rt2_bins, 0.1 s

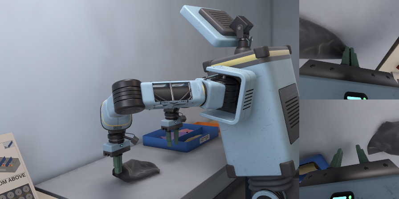R 393 10 101, 0 0 -100, 10 100 0, 42. L 429 365 72, 1 0 -100, 1 100 0, 2. Base. Camera -451 1272 534, 60 -78 -14, -79 -60 -5

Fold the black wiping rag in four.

0 140 139 125 128 128 130 158 128 128 128 128 128 128 255 128 128 128
